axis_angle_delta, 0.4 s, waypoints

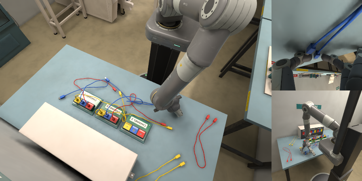R 336 216 9, -46 34 -82, -68 -72 9, 26, tips 0 -26 157, 30 125 157, 0 24 160, -30 125 157. Base. Camera 778 136 839, -44 -20 -87, -43 90 1

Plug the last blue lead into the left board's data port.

position: 0.6 -0.9 -0.1; rotation: -0.95 -0.29 0.08 0.1; gripper: 2.6; thumb: 0.0 0.0 0.0; index: 0.0 0.0 0.0; middle: 0.0 0.0 0.0; ring: 0.0 0.0 0.0
